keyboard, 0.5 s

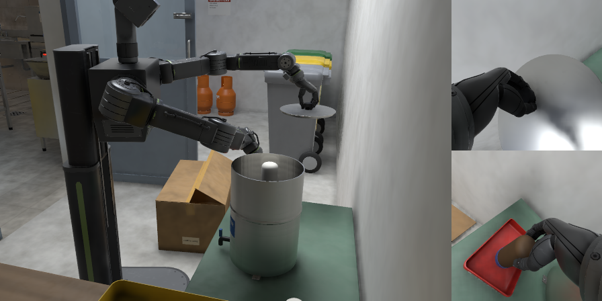R 172 649 1373, 0 100 -1, 98 0 -20, 44, tips 13 11 105, 18 67 105, 3 67 105, -11 59 102, -23 61 92. L 339 385 1534, 0 100 -1, -97 0 25, 18, tips 12 -23 104, 18 -54 105, 3 -53 105, -10 -48 102, -23 -50 92. Base. Camera 772, 0 35 94, 100 -1 0

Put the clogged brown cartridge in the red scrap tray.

R> f19 x15 thumb -1 -1 1 L> x15 thumb 0 -5 -2 index 0 1 -1
